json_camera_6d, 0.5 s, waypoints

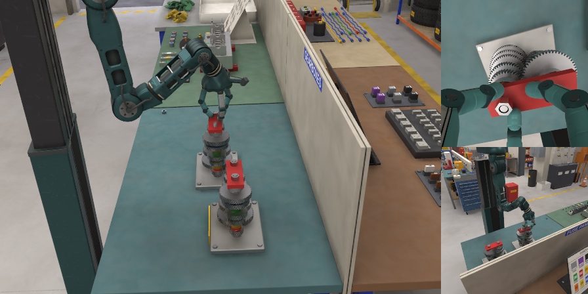R -9 -110 1575, 3 86 51, -69 39 -61, 31, tips 0 -24 152, 21 12 152, -21 12 152. Base. Camera 914, -4 -87 -50
{"arm": {"position": [-0.009, -0.110, 1.575], "rotation": [0.723, 0.328, -0.608, -0.690, 0.387, -0.612], "gripper": 0.031, "thumb": [0.000, -0.024, 0.152], "index": [0.021, 0.012, 0.152], "middle": [-0.021, 0.012, 0.152]}, "base": [0.000, 0.000, 0.000]}

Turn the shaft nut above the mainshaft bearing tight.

{"arm": {"position": [-0.010, -0.125, 1.602], "rotation": [0.723, 0.326, -0.610, -0.690, 0.386, -0.612], "gripper": 0.031, "thumb": [0.000, -0.025, 0.152], "index": [0.021, 0.012, 0.153], "middle": [-0.020, 0.011, 0.152]}, "base": [0.000, 0.000, 0.000]}
